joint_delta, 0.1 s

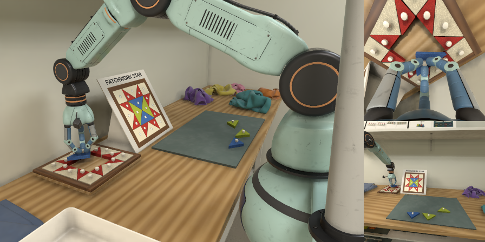R joints -2 53 71 -1 52 -14, 615 24 65, -1 0 -100, 96 28 -1, 8, tips 0 -11 146, 11 6 146, -10 6 146. Torso joints 308. Base. Camera -2 550 419, 42 -85 -33, -90 -45 1

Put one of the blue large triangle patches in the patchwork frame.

R502508492500499496492t500504498i494495497m506497497
